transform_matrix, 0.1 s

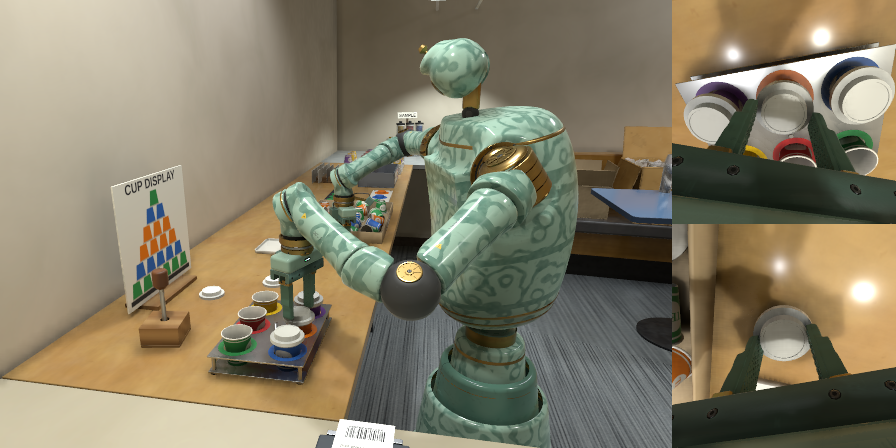R 350 -401 30, 1 0 -100, -25 97 0, 47. L 485 201 91, 1 0 -100, 61 79 0, 55. Base. Camera 459 1087 518, -5 -96 -28, -100 6 -1
right matrix: -0.969 -0.246 0.007 0.350 -0.246 0.969 -0.003 -0.401 -0.006 -0.004 -1.000 0.030; gripper: 0.047
left matrix: -0.793 0.609 0.006 0.485 0.609 0.793 -0.003 0.201 -0.006 0.001 -1.000 0.091; gripper: 0.055
base: 0.000 0.000 0.000

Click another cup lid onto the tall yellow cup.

right matrix: -0.969 -0.246 0.006 0.353 -0.246 0.969 -0.002 -0.396 -0.005 -0.004 -1.000 0.073; gripper: 0.043
left matrix: -0.793 0.609 0.007 0.464 0.609 0.793 -0.003 0.201 -0.008 0.002 -1.000 0.115
